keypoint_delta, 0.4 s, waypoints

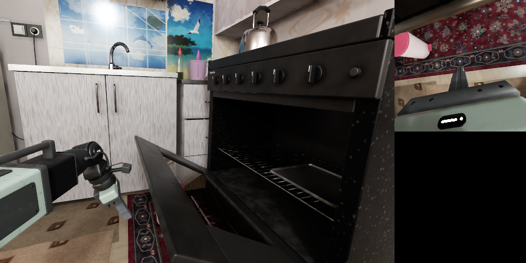R -228 427 615, 31 91 26, 40 12 -91, 0. Camera 747, 1 21 98, 100 -3 0

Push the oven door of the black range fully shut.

R538482515551468518552467519
